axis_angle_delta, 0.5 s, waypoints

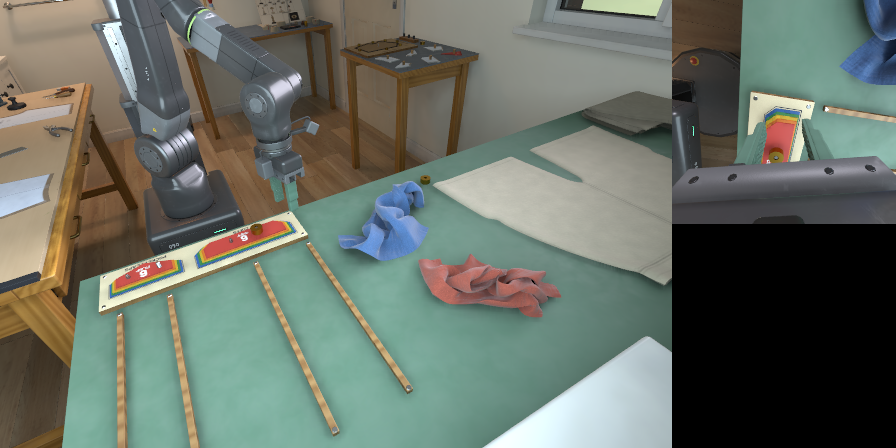R 405 209 865, 1 0 -100, 96 27 0, 44. Base. Camera 1059 56 1302, -73 30 -61, 43 90 -8

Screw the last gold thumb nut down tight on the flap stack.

position: -0.1 17.3 0.2; rotation: 0.00 0.01 1.00 34.7
base: 0.0 0.0 0.0
